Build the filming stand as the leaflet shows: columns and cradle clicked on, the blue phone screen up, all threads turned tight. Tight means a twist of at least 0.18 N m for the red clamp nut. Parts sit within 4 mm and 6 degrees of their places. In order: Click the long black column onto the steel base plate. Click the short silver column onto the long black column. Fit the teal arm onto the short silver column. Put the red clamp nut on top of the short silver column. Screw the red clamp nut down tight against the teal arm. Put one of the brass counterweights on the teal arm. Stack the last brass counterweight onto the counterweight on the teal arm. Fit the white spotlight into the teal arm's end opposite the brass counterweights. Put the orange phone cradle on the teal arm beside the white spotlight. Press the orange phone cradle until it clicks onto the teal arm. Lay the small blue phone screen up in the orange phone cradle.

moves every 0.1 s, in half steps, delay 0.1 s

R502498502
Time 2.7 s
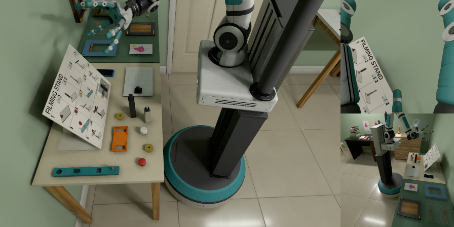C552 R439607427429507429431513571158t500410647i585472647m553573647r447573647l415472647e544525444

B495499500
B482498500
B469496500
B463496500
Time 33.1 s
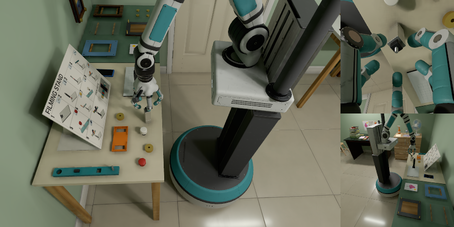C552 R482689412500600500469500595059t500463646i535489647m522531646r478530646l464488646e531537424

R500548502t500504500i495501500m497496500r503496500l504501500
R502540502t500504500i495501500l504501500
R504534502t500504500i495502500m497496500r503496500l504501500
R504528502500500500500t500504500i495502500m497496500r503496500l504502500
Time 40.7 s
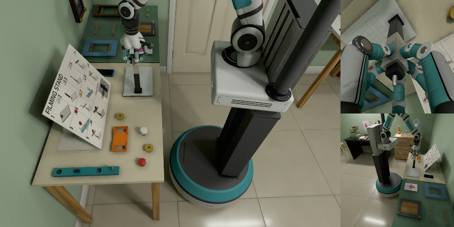C552 R465668460500600499400500492020t500479645i517496646m506515644r494515644l480495645e536534445

Rt500446507i581472495m536544508r464544508l418472493
Rt500436501i592469483m541551504r459551504l411471483
Rt500460497
Rt500479494i527491483m517521494r484521494
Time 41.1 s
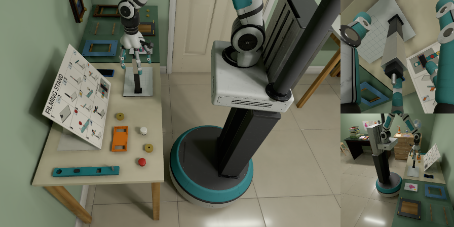C552 R465667460500600499400500493128t500422651i595469643m540556653r460556653l403469641e537533445

Ri510497492m510512495r491512495l490497492
Ri505499496l496499497
Rt500498499r497504498
R502488502t500507499m499499499r500499499
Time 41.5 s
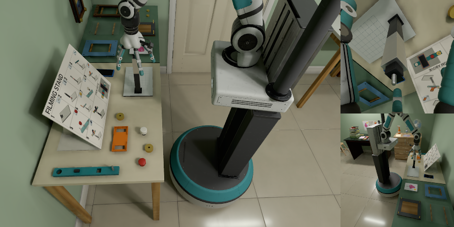C552 R465667460500600499400500493158t500410647i612464630m552572647r448572647l387464629e537533445

R502464502t500511500m496495500r503496500
R502440494t500512500m495493500r505493500
R497426478500500502500t500509500m494492500r506492500
R489432455500496506500t500507500m494492500r506492500
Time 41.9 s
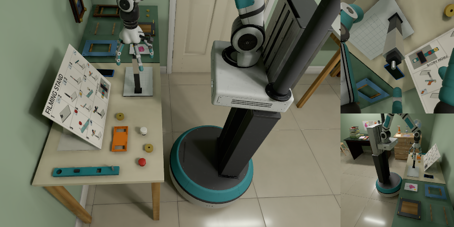C552 R465657458500600499400500493141t500424647i613464629m547564647r453564647l387464629e543530442

R481458425503486518500m494491500r506492500
R477482401504476528500t500504500m494491500r506491500
R479496391504466534500t500505500m493491500r506491500
R481500391504458536500t500506500m493491500r506491500
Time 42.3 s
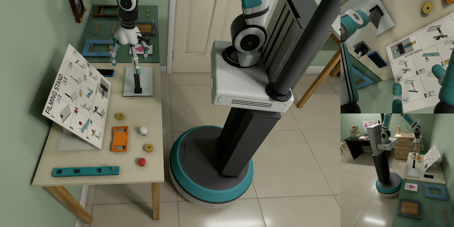C552 R460651439482598501404483476120t500430647i613464629m539554647r460554647l387464629e551527436

R483504393502456536500t500507500m493491500r506492500
R483508395502456534500t500507500m493491500r507491500
R483512395504454524500t500508500m493491500r507491500
R483514393505454516500t500508500m493491500r507491500
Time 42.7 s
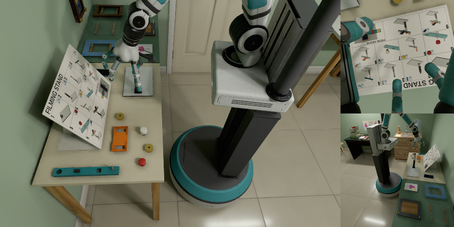C552 R456652419462593496420465450099t500438647i613464629m532544647r467545647l387464629e554526432

R481516393507456510500t500508500m493490500r507491500
R481518393506456506500t500508500m497495500r507491500
R481522395508456505500t500509500m497495500r503495500
R479528397509456507500t500510500m498497500r502496500
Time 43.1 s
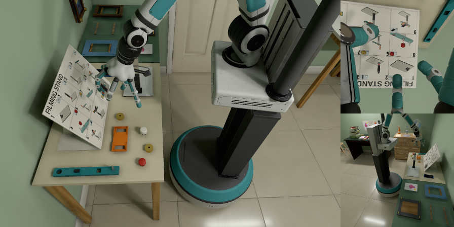C552 R451657392459591487446465423074t500450647i613464629m525535647r476534647l387464629e546529424

R475532399509456507500t500511500
R471536402509458507500t500509497i498500501m494492497r506492497l501500501
R470542406509458509500t500501500i500499500m499499500r501500500l500500499
R466548410511458507500t500501500i501500499r500501500
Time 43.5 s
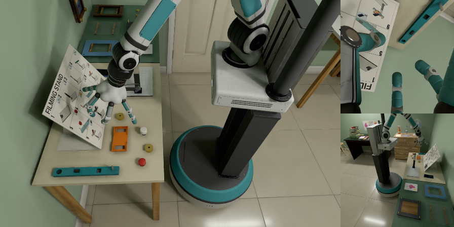C552 R444665371460589481475469408058t500460645i612463630m521529646r479529646l388464630e535537414

R460554416516458501500i501500499m502503501r498503501l499500499
R459560423519460491500
R457564433521468481500i502499498
R456566443520476475500i502499498
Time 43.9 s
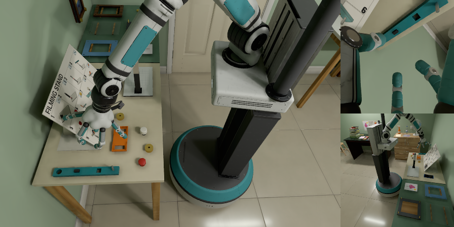C552 R436678354471594484501483401063t500460646i610464632m523532647r477532647l387464629e521552402

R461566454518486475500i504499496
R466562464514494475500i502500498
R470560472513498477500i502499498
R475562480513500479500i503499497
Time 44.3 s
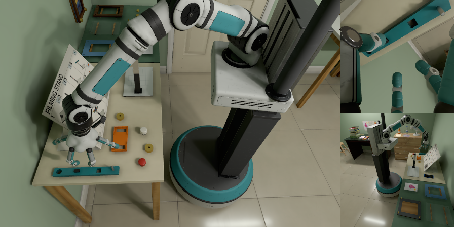C552 R429691346489599493506494400063t500461646i611464631m523532647r477532647l387464629e511569395

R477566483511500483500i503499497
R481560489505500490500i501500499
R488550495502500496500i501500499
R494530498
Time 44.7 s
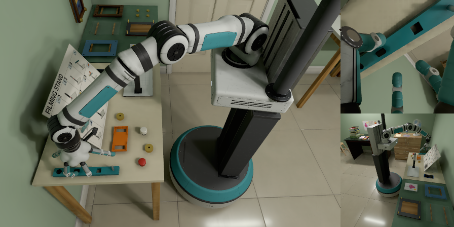C552 R424706343501600500506500400063t500461646i611464631m523532647r477532647l387464629e503598390

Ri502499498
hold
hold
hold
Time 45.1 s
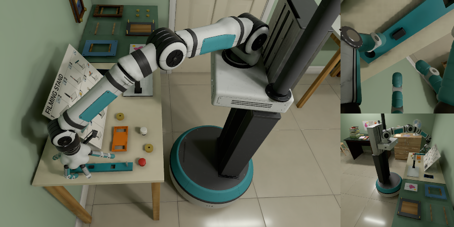C552 R424708342500600500506500400063t500461646i613463629m523532647r477532647l387464629e503600390

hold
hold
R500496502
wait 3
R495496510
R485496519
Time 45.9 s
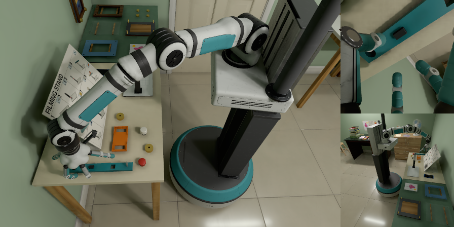C552 R424708342500600500506500400063t500461646i613463629m523532647r477532647l387464629e502600390

R481498521
R485498517
R493496511
hold
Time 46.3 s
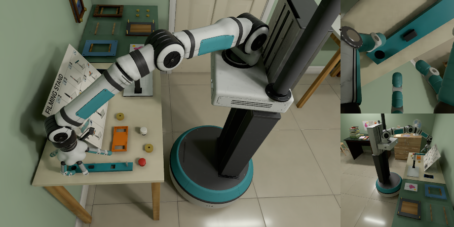C552 R420708346500600500506500400063t500461646i613463629m523532647r477532647l387464629e501603392

hold
hold
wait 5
R502474502
R502448502
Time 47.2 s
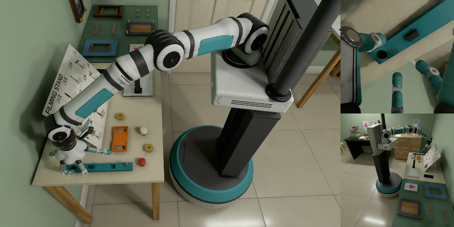C552 R420706346500600500506500400063t500461646i613463629m523532647r477532647l387464629e501601392

R502426502
R504420502
R502428502
R502446502
